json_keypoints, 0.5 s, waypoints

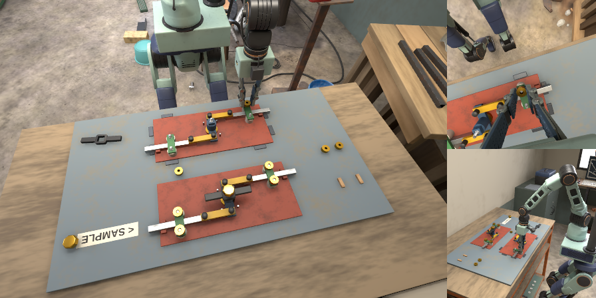R 364 169 70, -1 0 -100, 3 100 0, 23. Base. Camera 863 -27 615, -51 12 -85, 20 98 2
{"arm": {"points": [364.8, 168.2, 189.7, 363.5, 147.1, 69.6, 364.9, 190.3, 69.7]}, "base": [0.0, 0.0, 0.000]}

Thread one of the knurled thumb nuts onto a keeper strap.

{"arm": {"points": [365.7, 167.7, 188.9, 385.4, 146.5, 68.8, 346.1, 189.9, 68.9]}, "base": [0.0, 0.1, 0.000]}
